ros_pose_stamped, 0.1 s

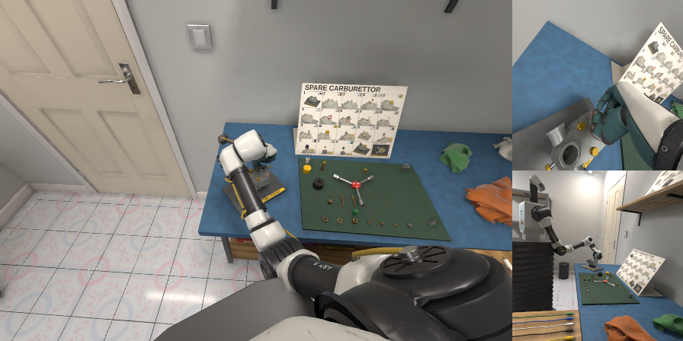R 541 -281 99, 0 0 -100, 66 -75 0, 0, tips 17 37 107, 18 59 108, 7 43 74, -10 40 66, -21 39 60. Base. Head -26 49. Camera 67 -37 694, 58 -28 -76, -43 -90 0
pose: {position: {x: 0.5405, y: -0.2807, z: 0.0987}, orientation: {x: -0.936, y: -0.352, z: -0.001, w: 0.001}}
gripper: {position: 0.0000}
thumb: {thumb_x: 0.0173, thumb_y: 0.0365, thumb_z: 0.1066}
index: {index_x: 0.0183, index_y: 0.0585, index_z: 0.1083}
middle: {middle_x: 0.0066, middle_y: 0.0432, middle_z: 0.0744}
ring: {ring_x: -0.0100, ring_y: 0.0401, ring_z: 0.0662}
little: {little_x: -0.0212, little_y: 0.0392, little_z: 0.0596}
base: {forward: 0.0000, left: 0.0000, turn_left: 0.000}
head: {pan: -0.448, tilt: 0.851}

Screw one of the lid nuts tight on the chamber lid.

pose: {position: {x: 0.5401, y: -0.2807, z: 0.0976}, orientation: {x: -0.972, y: -0.235, z: 0.001, w: 0.003}}
thumb: {thumb_x: 0.0182, thumb_y: 0.0380, thumb_z: 0.1045}
index: {index_x: 0.0193, index_y: 0.0528, index_z: 0.1058}
middle: {middle_x: 0.0066, middle_y: 0.0432, middle_z: 0.0724}
ring: {ring_x: -0.0100, ring_y: 0.0401, ring_z: 0.0642}
little: {little_x: -0.0212, little_y: 0.0392, little_z: 0.0576}
base: {forward: 0.0000, left: -0.0001, turn_left: 0.000}
head: {pan: -0.446, tilt: 0.851}
